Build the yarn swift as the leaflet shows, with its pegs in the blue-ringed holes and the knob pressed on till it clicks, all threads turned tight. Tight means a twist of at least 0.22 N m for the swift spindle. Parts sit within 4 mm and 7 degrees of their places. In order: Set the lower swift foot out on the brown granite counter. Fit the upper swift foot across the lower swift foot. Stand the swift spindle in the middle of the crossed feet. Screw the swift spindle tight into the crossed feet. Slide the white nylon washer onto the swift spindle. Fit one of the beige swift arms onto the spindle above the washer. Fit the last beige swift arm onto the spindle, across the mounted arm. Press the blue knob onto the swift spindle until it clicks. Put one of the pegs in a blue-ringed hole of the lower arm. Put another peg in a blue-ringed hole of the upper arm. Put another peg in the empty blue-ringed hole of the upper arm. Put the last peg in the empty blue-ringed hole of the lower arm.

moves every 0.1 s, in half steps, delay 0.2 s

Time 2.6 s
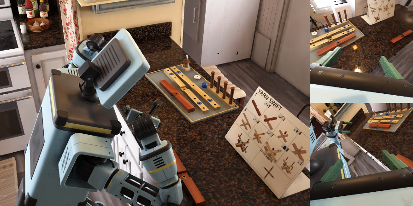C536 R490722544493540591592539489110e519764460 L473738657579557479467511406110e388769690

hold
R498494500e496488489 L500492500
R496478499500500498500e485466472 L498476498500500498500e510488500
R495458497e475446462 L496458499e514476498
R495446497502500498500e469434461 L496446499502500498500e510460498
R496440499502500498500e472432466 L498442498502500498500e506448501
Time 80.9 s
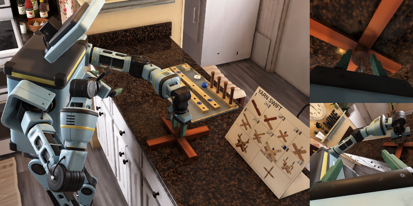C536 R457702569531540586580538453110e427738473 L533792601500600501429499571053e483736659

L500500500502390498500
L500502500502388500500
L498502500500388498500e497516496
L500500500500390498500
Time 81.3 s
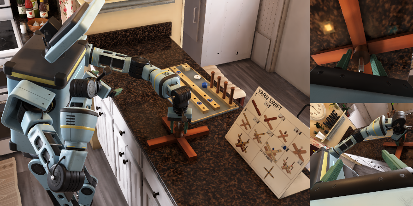C536 R457702569531540586580538453110e427738473 L533792601500600501400500495053e483737659

L500500500502388498500
L500500500502388498500
L500502500502390498500
L500500500500388498500
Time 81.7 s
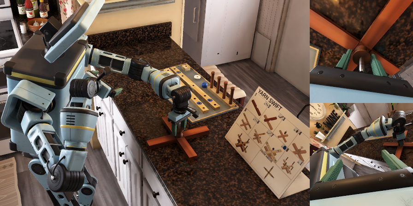C536 R457702569531540586580538453110e427738473 L533792601500600501437501422053e482740658

L500500500500388498500
L500500502502390498500
L500500500502388500500
L500500498500388498500
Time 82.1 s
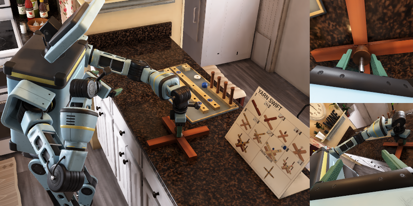C536 R457702569531540586580538453110e427738473 L533792601500600501514501401053e482742658

L500500498500388498500
L500502502502388498500
L498502500502388500500e495518493
L498500498502388498500
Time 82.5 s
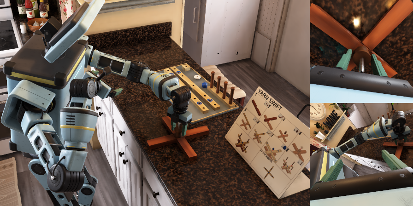C536 R457702569531540586580538453110e427738473 L533792601500600500583500444053e481744657

L500500500502388498500
L502498500500400498500
L500502502500440500500
L500500500500480500500
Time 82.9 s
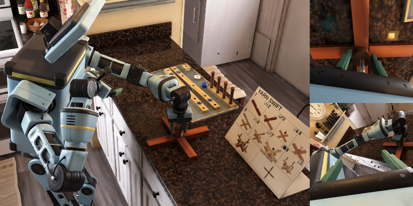C536 R457702569531540586579538453110e428738473 L533792601500600501597500524053e480747656

hold
hold
L500500500500500500460
L500500500500500500460
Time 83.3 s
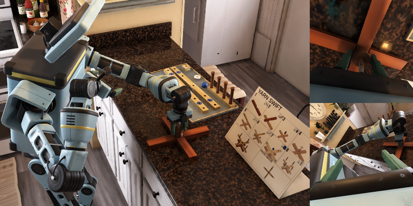C536 R457702569531540586580538453110e427739473 L533792601500600501587500549053e480748655

L500500500500500500460
L500500500500500500490
L500502500500510500490
L500502500500550502490
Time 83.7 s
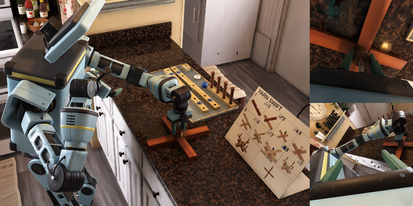C536 R457702569531540586580538453110e427739473 L533792601500600501587500549043e480748655

L500504500500588502500
L498506500498604502500
L498508500498608502500
L498510500501608504500
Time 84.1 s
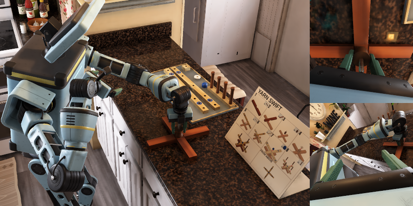C536 R457702569531540586580538453110e427739473 L533792601501600501600499508043e480746656

L498510500501608504500
L496510501501608504500
L496510501501608504500
L496510501501606504500
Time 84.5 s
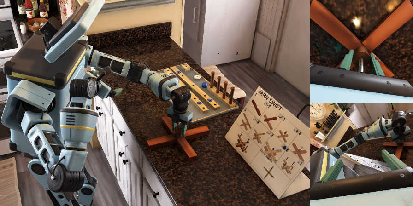C536 R457702569531540586579538453110e427739473 L533792601501600500575499434043e481744657

L496510501501608504500
L494510503503608504500e500500498
L494510503503606504500
L496510503503606504500
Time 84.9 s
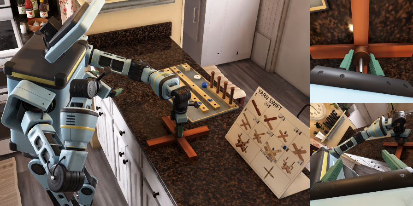C536 R457702569531540586579538453110e427739473 L533792600501600500505500400043e482741658

L496510503501606504500
L496510503500608502500
L497510505500608502500
L497510505501608504500
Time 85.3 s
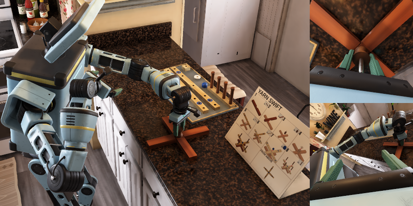C536 R457702569531540586579538453110e427739473 L533792600500600500440501420043e482740658

L497510505501608504500
L499510504501606504500
L499510504501608504500
L499510504501608504500
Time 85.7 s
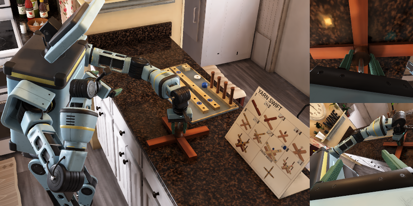C536 R457702569531540586579538453110e427739473 L533792600501600501400501498043e483738659

L499510504501606504500
L501510504501608504500
L501510504501596504500
L501510504503558504500
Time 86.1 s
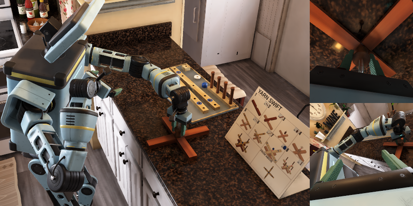C536 R457702569531540586580538453110e427739473 L532792600501600500429501570043e483736660

hold
L501510504502504502500
hold
L502502500500500500500
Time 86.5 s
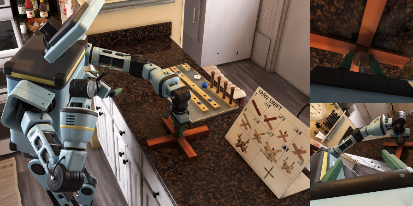C536 R457702569531540586580538453110e427739473 L532792600500600500457500590043e483735659

hold
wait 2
L500500500500500500500
hold
hold
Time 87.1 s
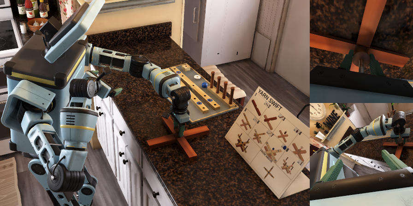C536 R457702569531540586580538453110e427738473 L532792600500600500458500591043e484735659

hold
L500500500500500500515
hold
hold
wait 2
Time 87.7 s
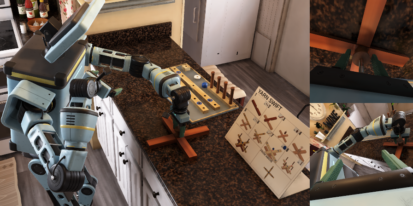C536 R457702569531540586580538453110e427738473 L532792600500600500458500591058e483735659

L500504500500526502500
L500506502500562502500
L500504502500584502500
L500500502500588500500
L500498500500588500500
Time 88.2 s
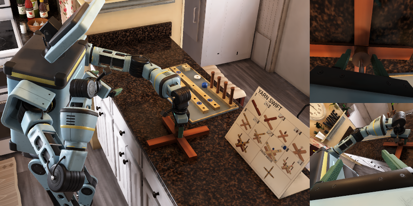C536 R457702569531540586580538453110e427738473 L532793601500600501486499599058e483735659

L500496500500588502500
L500496500500572502500
L500498500500550502500
L500500500500534502500
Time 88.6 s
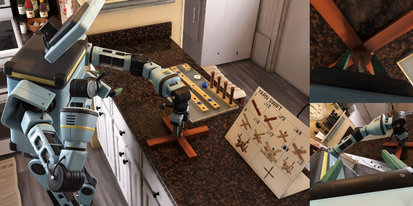C536 R457702569531540586580538453110e427738473 L533792601500600501549499587058e484734659

L500500500500530500500
L500500500500528500500
L498500500500524500500e504466501
L500498500
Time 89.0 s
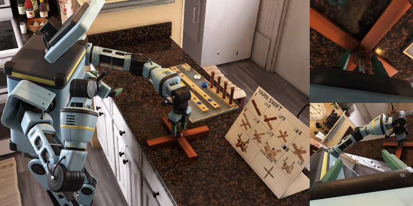C536 R457702569531540586580538453110e427738473 L533792601500600501570499571058e484733659

L502494502500504500500e502476502
hold
L500498500
hold
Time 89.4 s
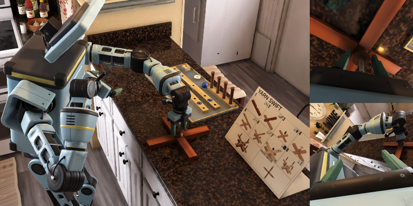C536 R457702569531540586579538453110e427739473 L532792601500600501576499565058e484728659

hold
L500484500
L500464500
L500442500
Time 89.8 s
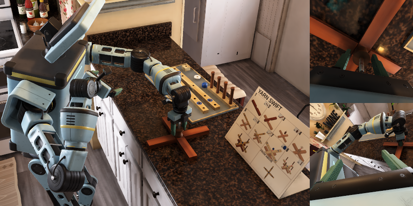C536 R457702569531540586580538453110e428739473 L532791601500600501576499565058e485728659

L500432502498498500496
L502430510496490503500
L504440522492482503500
L506464532489474506500
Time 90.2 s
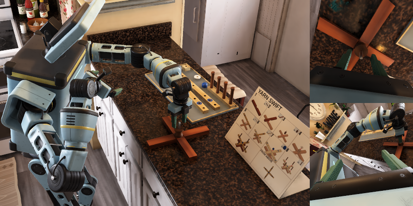C536 R457702569531540586580538453110e427739473 L532780601500600500576500565054e485722661

L507488539485468507500
L507502541483466507500
L507500541485466507500
L507500541485466507500
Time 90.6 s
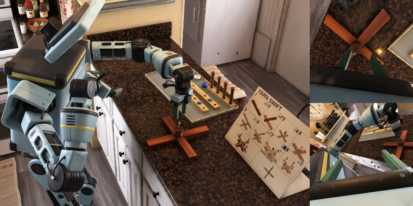C536 R457702569531540586579538453110e427739473 L534772608497599490560510579054e485719669

L507500541485466507500
L507500541485466507500
L507500541485466507500
L509500541485466507500
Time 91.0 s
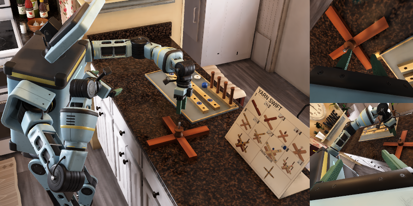C536 R457702569531540586580538453110e427739473 L535772617496598478537522590054e484721682

L509500541485466507500
L509498541483466507500
L510498543483466507500
L510500543485466507500
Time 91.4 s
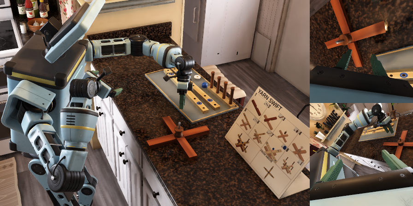C536 R457702569531540586580538453110e427739473 L537771626498594466512534593054e481724693

L509500541485466507500
L509500541485468507500
L511498541485468507500
L512498543485466507500e475502543
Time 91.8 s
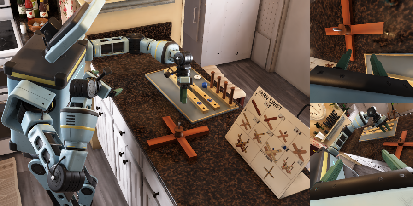C536 R457702569531540586580538453110e427739473 L539771635503589455487545588054e476726704

L510498543485466507500e473500543
L510500543485466507500
L512498543485466505500
L512498543485466505500
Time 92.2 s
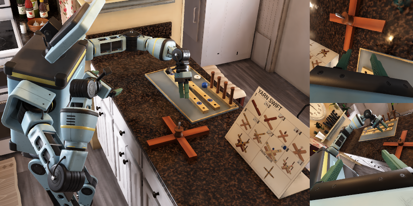C536 R457702569531540586579538453110e428739473 L541771644511584447463553576054e471727713

L512498545485466507500
L512498545485466507500
L512500545485466507500
L512500545485466507500
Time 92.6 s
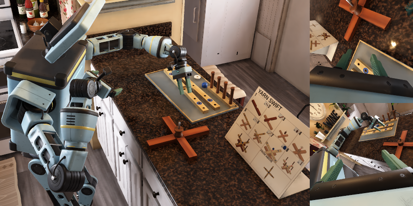C536 R457702569531540586580538453110e428739473 L544770654522579442443558558054e465729721

L511500541485470507500
L507500525491480504500
hold
L500500500
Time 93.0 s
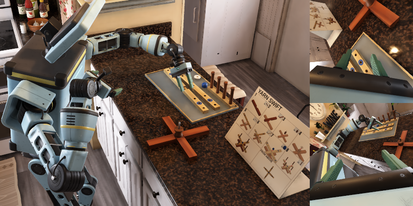C536 R457702569531540586580538453110e428739473 L546770663532573440429560536054e460730727

hold
L501502504500498500500
L505502519494486503500
L511502537489474504500
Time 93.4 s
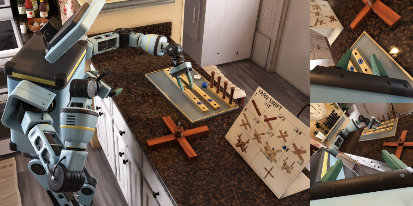C536 R457702569531540586579538453110e428739473 L547770663533573440428561535054e459730728

L512502545485466507500
L510502547483466507500
L510504547485466507500
L512506547485466507500
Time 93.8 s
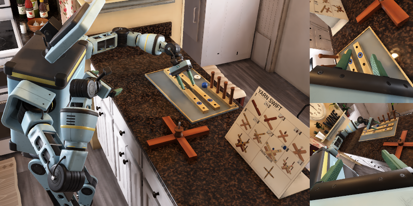C536 R457702569531540586580538453110e428739473 L548771670540570441422560518054e455731731

L512504547485466507500
L512504547485466505500
L510506547485466505500
L511506549485466507500e484490511
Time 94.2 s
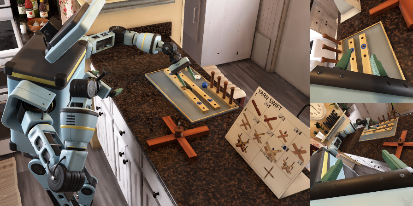C536 R457702569531540586580538453110e428739473 L551771681553565445418556487054e450731735

L511504549485466507500
L513502549485466507500
L510510547487466508500
L511504549487466506500
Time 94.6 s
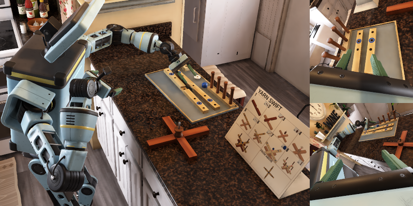C536 R457702569531540586580538453110e427738473 L554772692563561453422549460054e446729738

L511504549485466505500
L509506551485466507500
L508506547485466507500
L511504549485466507500
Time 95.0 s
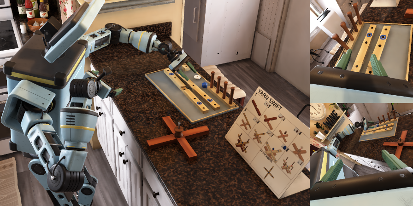C536 R457702569531540586579538453110e427739473 L556774702571560463433539436054e443729739

L511506551485466507500
L511506551487466506500
L509506549487466506500
L509504549485464507500
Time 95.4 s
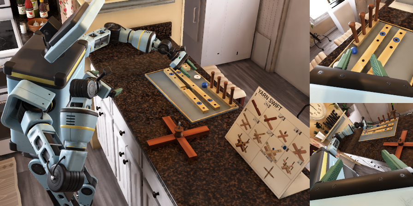C536 R457702569531540586579538453110e427738473 L558775713575560474450527418054e442728740

L507506552485464507500
L509508549485466507500
L509508549487466506500
L506506548487466506500
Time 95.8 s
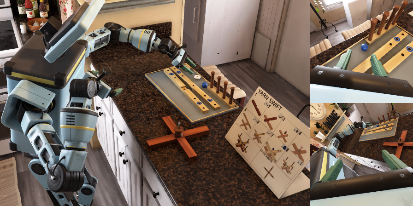C536 R457702569531540586580538453110e427738473 L560776724577562487472515405054e442728740

L506504546487468504500
L505506540489472504500
L505506530491480504500
L504502522492486503500
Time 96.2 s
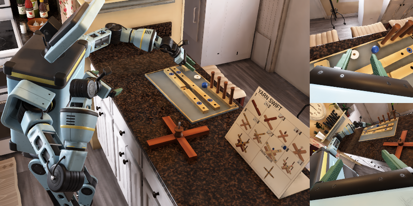C536 R457702569531540586579538453110e427738473 L561777733576564498493505400054e444728739

L500500514496490503500
L501500504
hold
hold
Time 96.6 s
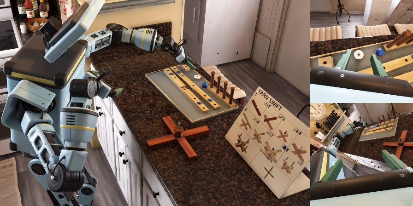C536 R457702569531540586580538453110e427738473 L562778738575566503505499400054e445729738

L514516501e517500491
L529532503502502500500
L535546502
L529548501
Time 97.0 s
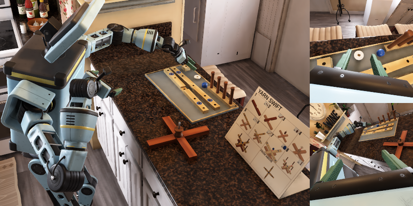C536 R457702569531540586579538453110e427738473 L564781738575567503505499400054e447729737

L516550501
L506544501
L500534502
L500524500500502500500
